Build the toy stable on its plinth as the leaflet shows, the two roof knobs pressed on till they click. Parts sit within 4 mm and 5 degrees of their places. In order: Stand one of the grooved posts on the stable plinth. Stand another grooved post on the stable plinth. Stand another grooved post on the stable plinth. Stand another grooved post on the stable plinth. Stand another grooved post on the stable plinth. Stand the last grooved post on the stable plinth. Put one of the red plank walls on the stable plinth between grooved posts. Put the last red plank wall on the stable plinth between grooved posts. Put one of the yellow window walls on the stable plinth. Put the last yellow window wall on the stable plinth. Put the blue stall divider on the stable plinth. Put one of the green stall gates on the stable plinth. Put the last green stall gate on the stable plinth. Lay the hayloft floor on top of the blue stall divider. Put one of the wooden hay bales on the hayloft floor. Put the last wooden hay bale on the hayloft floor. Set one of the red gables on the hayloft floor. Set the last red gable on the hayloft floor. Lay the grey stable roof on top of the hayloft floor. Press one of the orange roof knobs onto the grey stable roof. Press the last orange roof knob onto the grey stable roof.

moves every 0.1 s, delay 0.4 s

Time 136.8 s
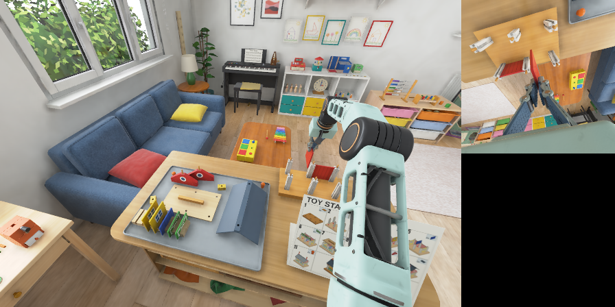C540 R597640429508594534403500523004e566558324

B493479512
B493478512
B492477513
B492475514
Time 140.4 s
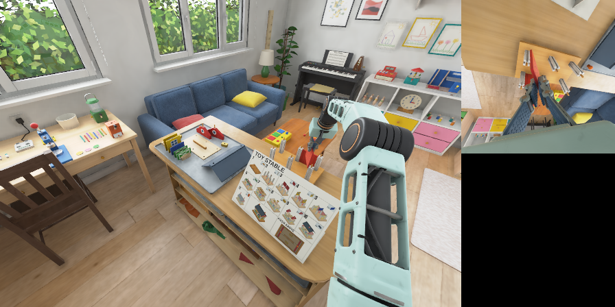C540 R597640429508594534403500522004e565559324

B489466519
B489467519
B489467519
B490469518
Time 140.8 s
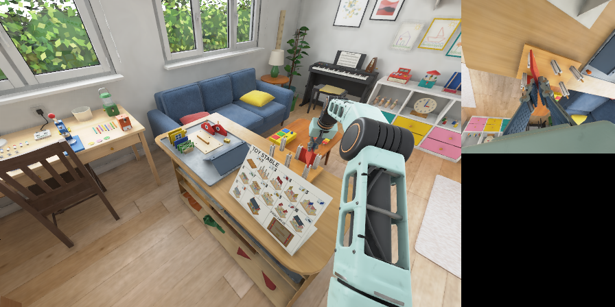C540 R597640429508594534403500522004e567559323

B491471517
B491472516
B491473515
B491474514
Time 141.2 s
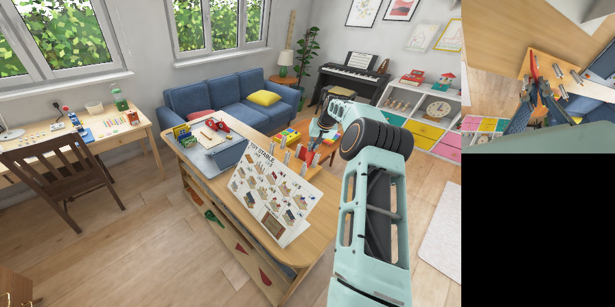C540 R597640430508594534403500522004e566559324

B491476514
B492477513
B493479512
B494481511
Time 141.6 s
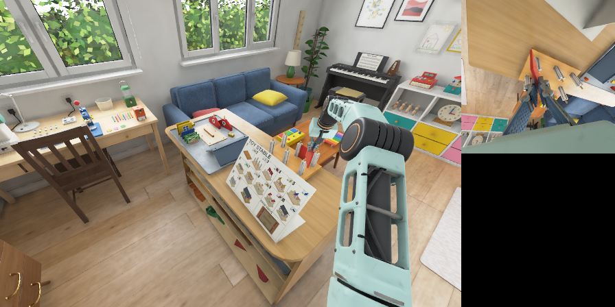C540 R597640429508594534403500522004e566559324

B494482510
B495484509
B495486508
B496488507
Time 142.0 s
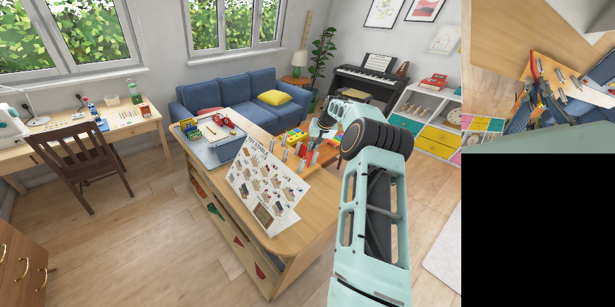C540 R597640429508594534403500522004e566559324

B496489506
B497491505
B497493504
B498495503
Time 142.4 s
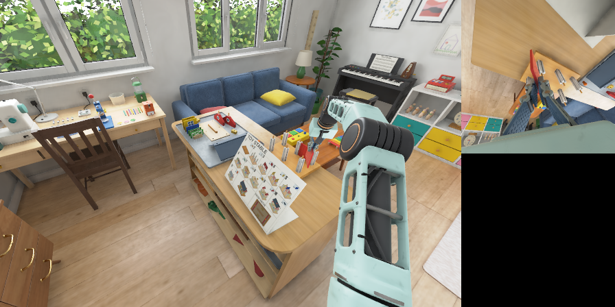C540 R597640429508594534403500522004e567559323

B499496502
hold
hold
hold
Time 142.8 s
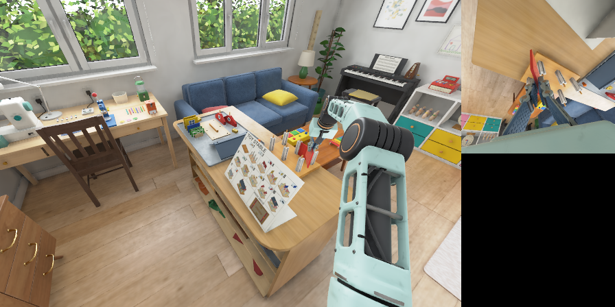C540 R597640429508594534403500522004e567559324

hold
hold
B501498501
B502495503
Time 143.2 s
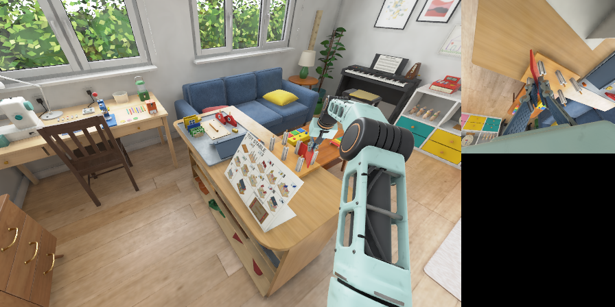C540 R597640429508594534403500522004e567559323

B502493505
B503491506
B504489507
B504487508
B505485509
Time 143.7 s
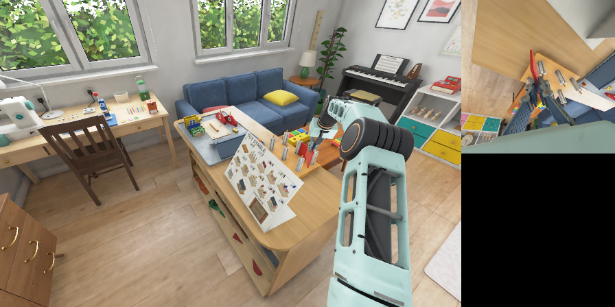C540 R597640429508594534403500522004e566559323

B506484511
B507482513
B507480513
B507478514
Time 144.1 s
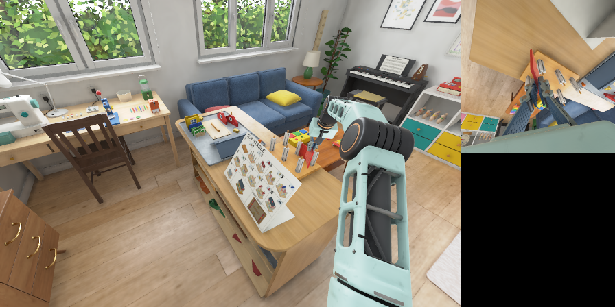C540 R597640429508594534403500522004e567559324

B508476516
B509474517
B510472518
B511471519
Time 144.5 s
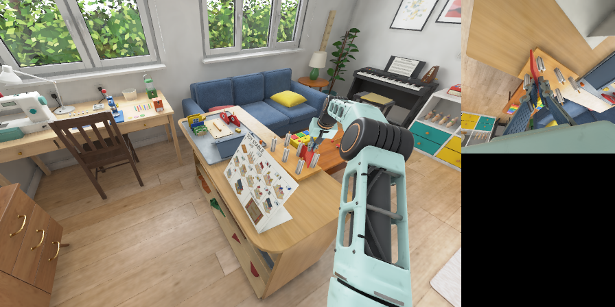C540 R597640429508594534403500522004e566559323

B511470520
B511469520
B511468521
B512467522
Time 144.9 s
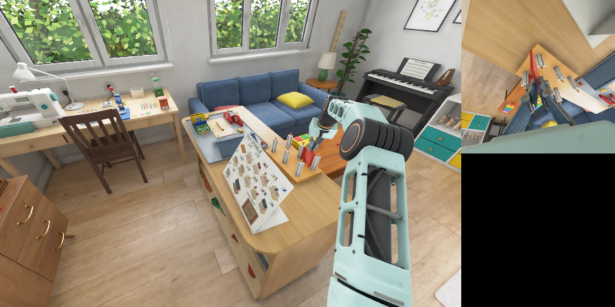C540 R597640429508594534403500522004e566559323

B513465523
B513464523
B514463524
B514463525
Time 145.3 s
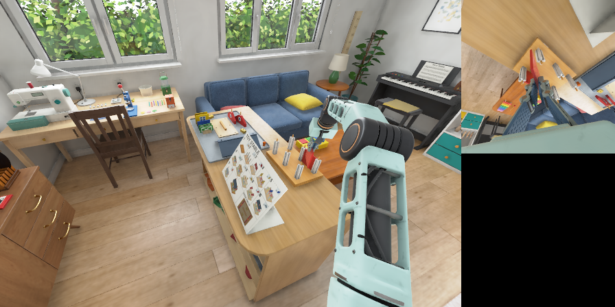C540 R597640429508594534403500522004e566559323

B514462525
B514462525
B514461526
B514460527
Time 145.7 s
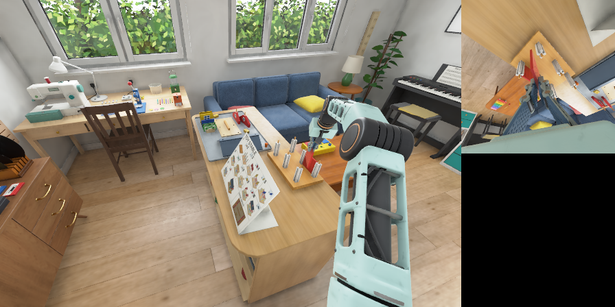C540 R597640430508594534403500522004e565559323

B515460526
B515460526
B515459527
B515459527
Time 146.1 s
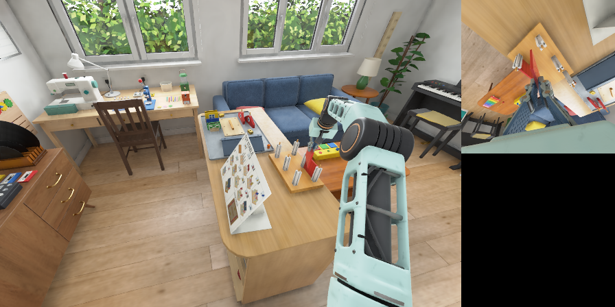C540 R597640429508594534403500522004e565559323

B515460526
B514461526
B514461526
B514461526
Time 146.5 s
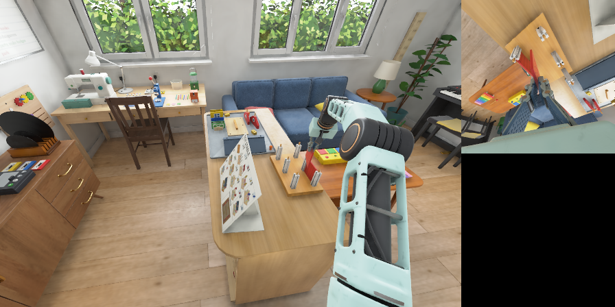C540 R597640429508594534403500522004e565559323

B514462525
B514463524
B513463524
B513464524
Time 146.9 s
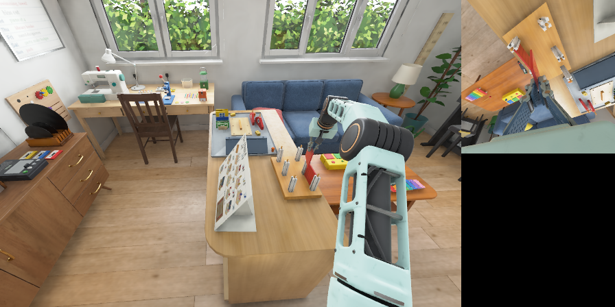C540 R597640429508594534403500522004e565559323

B513465523
B512466522
B511467521
B511469521
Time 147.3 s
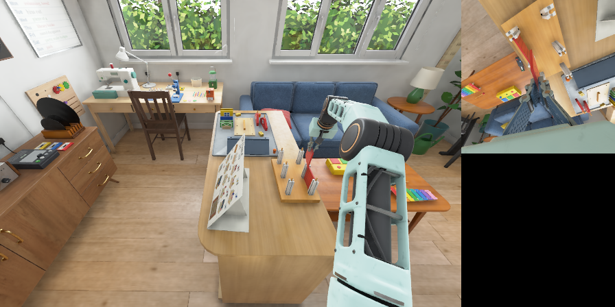C540 R597640429508594534403500522004e565559323

B511470520
B511472519
B510473518
B509475516
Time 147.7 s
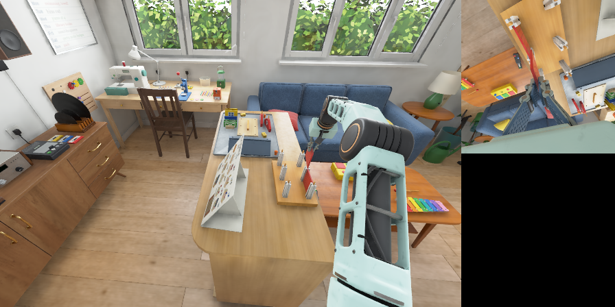C540 R597640430508594534403500522004e565559323

B508476516
B508478515
B507479513
B506481512
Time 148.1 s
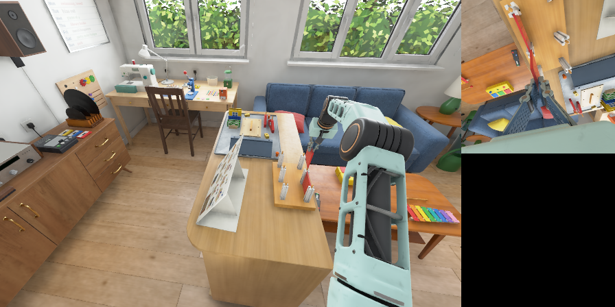C540 R597640429508594534403500522004e566559323

B506483511
B505486510
B505487508
B504489507
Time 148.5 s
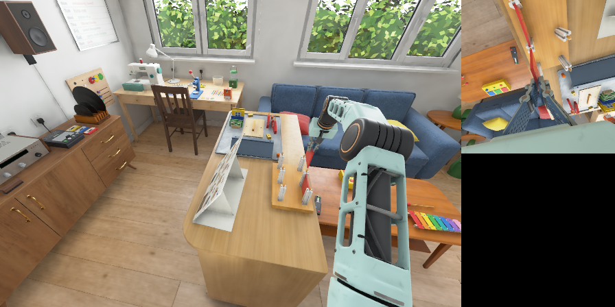C540 R597640429508594534403500522004e566559323

B503491506
B502494504
B502496503
B501497502
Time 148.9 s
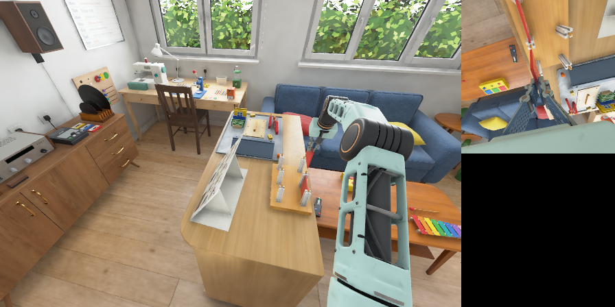C540 R597640429508594534403500522004e566559323

hold
hold
hold
hold
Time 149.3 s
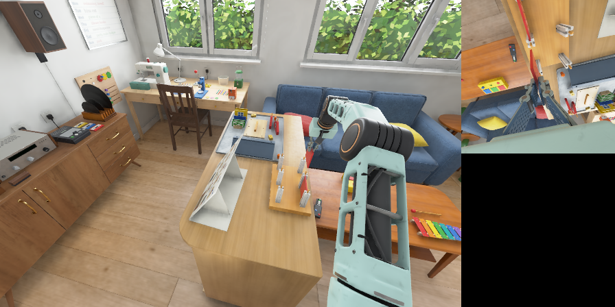C540 R597640429508594534403500522004e567559323

R500501500
R498502501
R497503501501500499500
R498504501
R500505500
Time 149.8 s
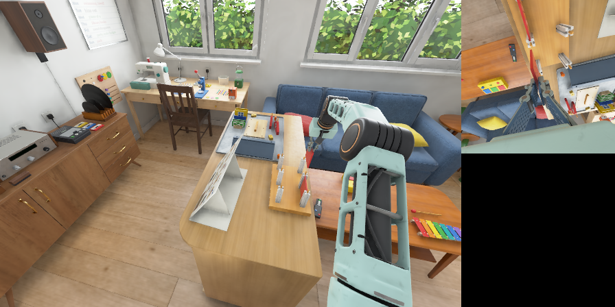C540 R597640429508594534403500522004e567559323

R501506500
R501506500
R500505500
R500505500
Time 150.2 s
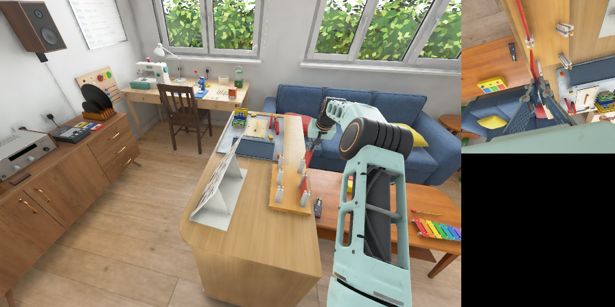C540 R596642430509593534403501522004e566558323

R499505500
R499506499
R500506499
R500505500
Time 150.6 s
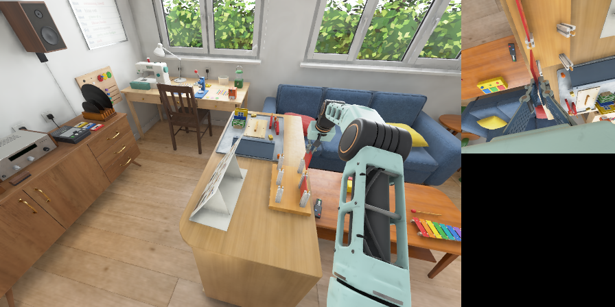C540 R596644430509593535403501522004e566559324

R500505500
R500505500
R500506500
R500505500
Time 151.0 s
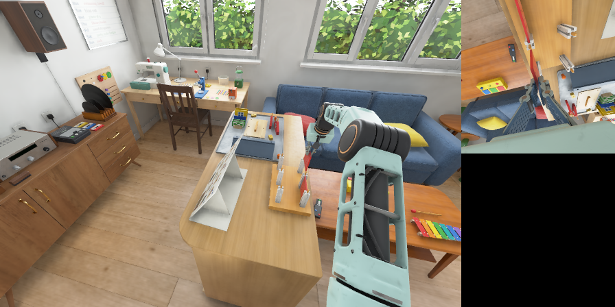C540 R596647430509593534403501522004e566560324

R500505500
R500505500
R500505500
R500504500
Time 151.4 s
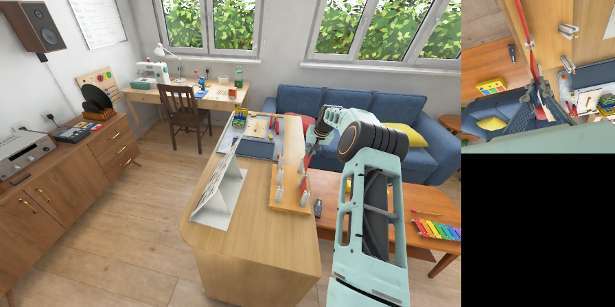C540 R596649430509594534403501522004e567561325

hold
hold
hold
R500505500
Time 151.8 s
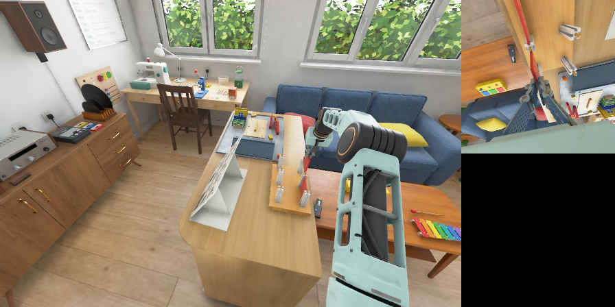C540 R596651430509593534403501522004e567562325

R500511500
R500519500
R500523500
R500525501
R500525500
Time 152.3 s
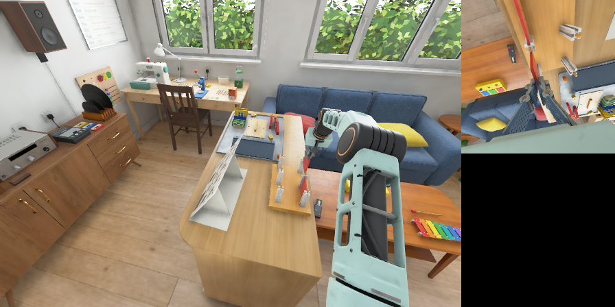C540 R596653430509593534403501522004e567562325

R500524500
R500522500
R501518501
R500514500
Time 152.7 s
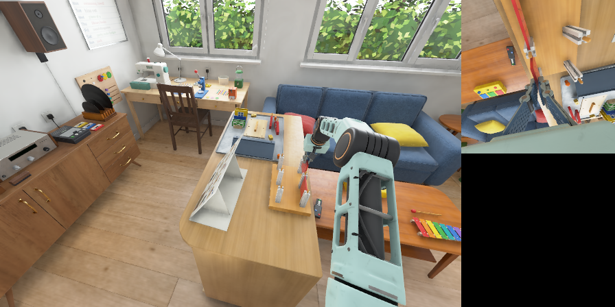C540 R596662430509594534403501522004e567567327

R500510500
R500507500
R500504500
hold
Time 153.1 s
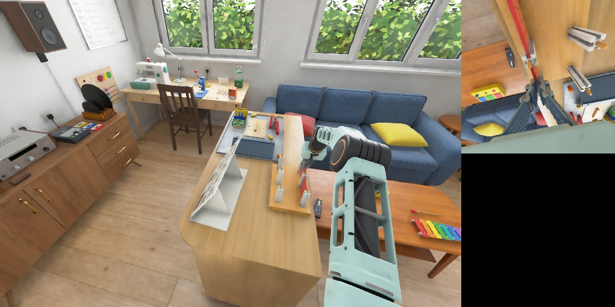C540 R596672430509594534403501522004e568573329

hold
hold
R500501500500500500511
hold
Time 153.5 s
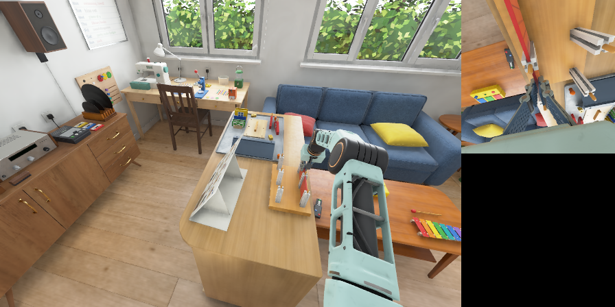C540 R596675430509594534403501522004e568574329

hold
hold
R500498500
R500494500
R500487500
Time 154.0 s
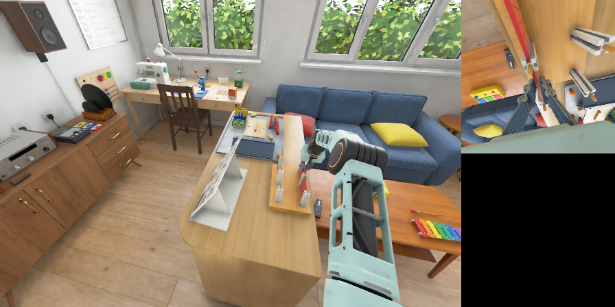C540 R596675430509594534403501522017e568575329

R500478500
R500471500
R500470500
R500475500
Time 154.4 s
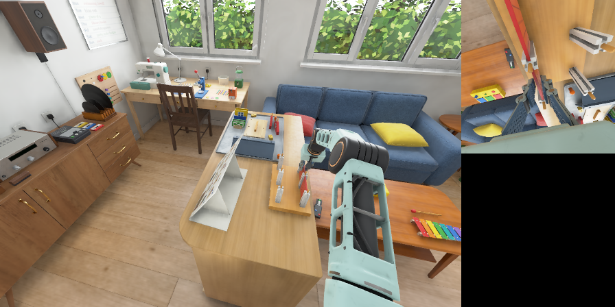C540 R596673430509593534403501522017e568574329

R500483500
R501488501
hold
R500499500
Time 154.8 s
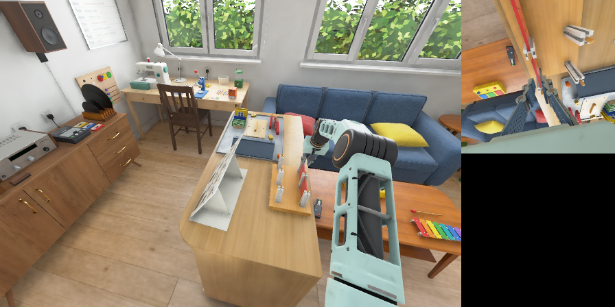C540 R596662430509593535403501522017e567567327

hold
hold
hold
B500501499
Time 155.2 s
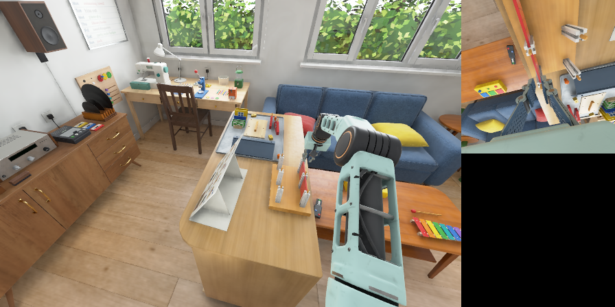C540 R596657430509593534403501522017e567565326

B499503498
B498505497
B497507495
B497509493
B496512492
B495514491
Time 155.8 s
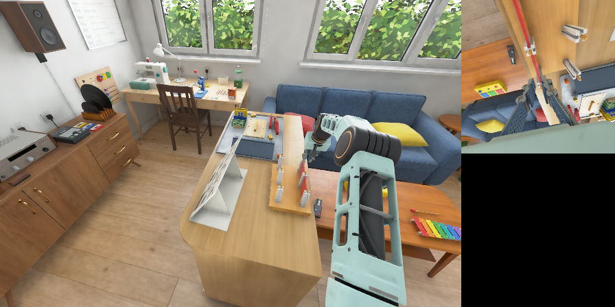C540 R596658430509594534403501522017e567565326

B495516490
B494517489
B494519487
B493521485
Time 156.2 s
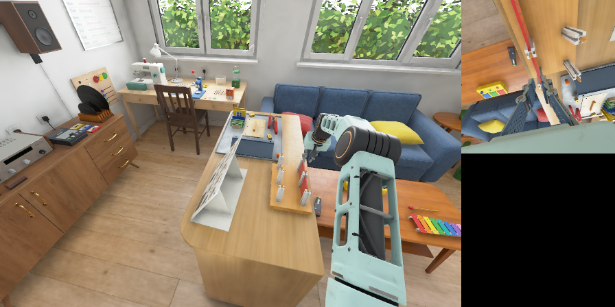C540 R596658430509594534403501522017e567565326

B492523484
B492525483
B491526483
B491528481
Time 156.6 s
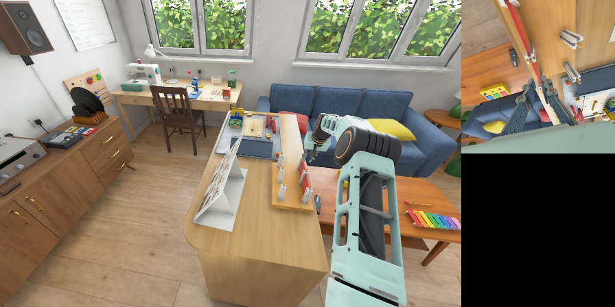C540 R596657430509593534403501522017e568565327

B490530480
B490532479
B489532478
B489533477
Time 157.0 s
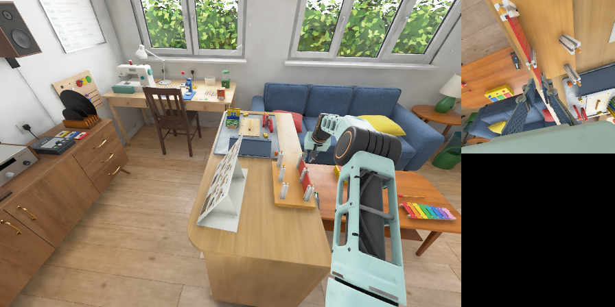C540 R596658430509594534403501522017e568565326

B489534477
B489536476
B488537475
B488538475
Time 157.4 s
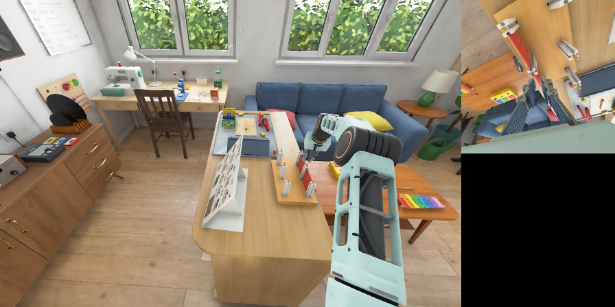C540 R596657430509593534403501522017e568565327

B487539474
B487539474
B487540473
B487540473
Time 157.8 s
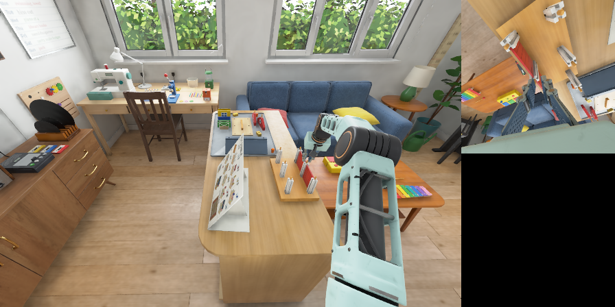C540 R596658430509594534403501522017e568565327

B487540473
B487540473
B487540473
B487540473
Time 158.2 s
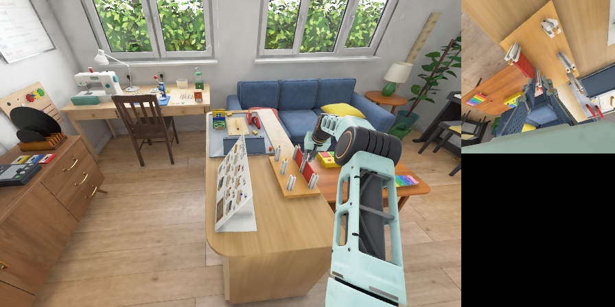C540 R596657430509593534403501522017e568565327

B487541472
B487541472
B488540473
B488540474
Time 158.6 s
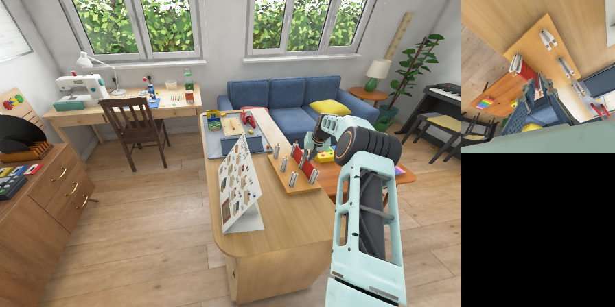C540 R596657430509593534403501522017e568565327

B487539474
B487538474
B488538474
B488537475
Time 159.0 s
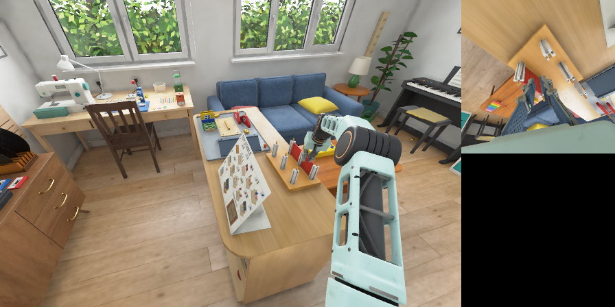C540 R596657430509593534403501522017e568565327

B488536476
B489534477
B490533478
B490532479
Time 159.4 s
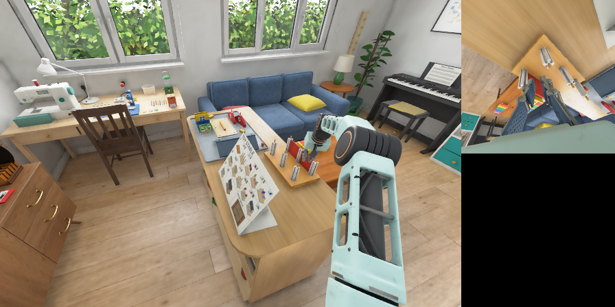C540 R596657430509593534403501522017e568565327

B490531479
B490529480
B490527481
B491526483
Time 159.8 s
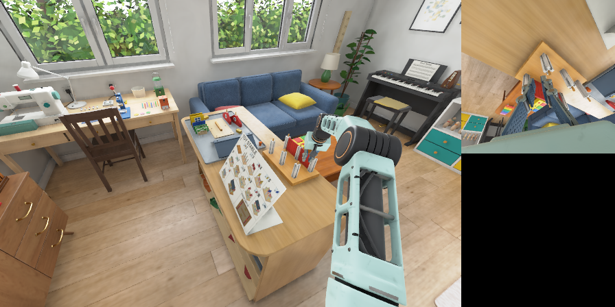C540 R596658430509593534403501522017e568565327

B492524484
B493523485
B493521486
B494519487
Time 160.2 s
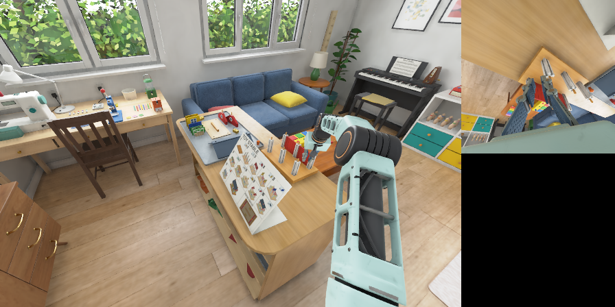C540 R596657430509593534403501522017e568565327

B494517488
B495515490
B496513491
B496511493
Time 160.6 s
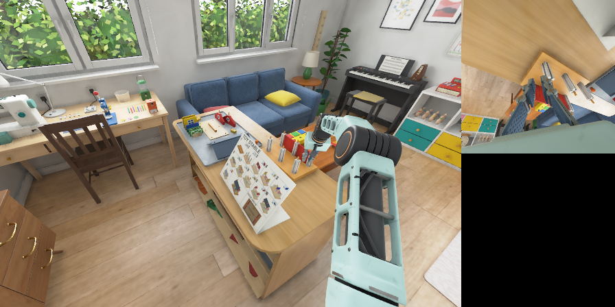C540 R596657430509593534403501522017e568565326

B497509494
B498506495
B498504497
B499502498
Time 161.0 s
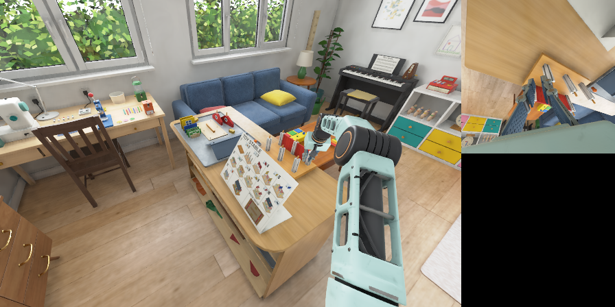C540 R596658430509593534403501522017e567565326

hold
hold
hold
hold
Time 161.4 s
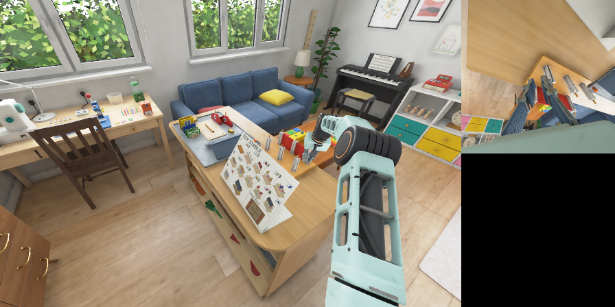C540 R596658430509594534403501522017e567565326

hold
B500501499
B501502498
B502504497
B502507497
